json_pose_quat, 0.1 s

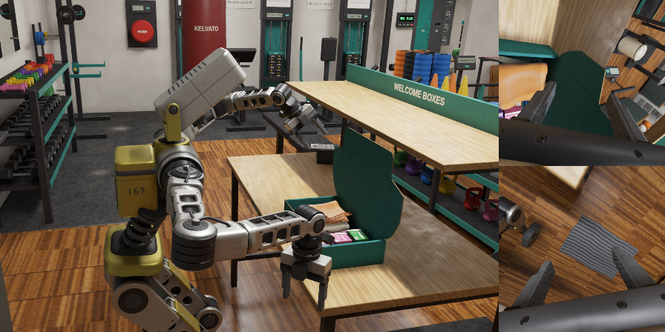R 305 -424 80, 0 0 -100, 70 -71 0, 80. L 570 201 291, 62 -15 -77, 78 12 61, 70. Base. Camera -65 -1321 750, 23 91 -33, 97 -24 2
{"right": {"position": [0.305, -0.424, 0.080], "rotation": [0.000, 0.925, 0.381, -0.001], "gripper": 0.080}, "left": {"position": [0.570, 0.201, 0.291], "rotation": [0.295, 0.642, 0.687, 0.170], "gripper": 0.070}, "base": [0.000, 0.000, 0.000]}

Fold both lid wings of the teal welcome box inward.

{"left": {"position": [0.587, 0.214, 0.297], "rotation": [0.298, 0.673, 0.652, 0.182]}}
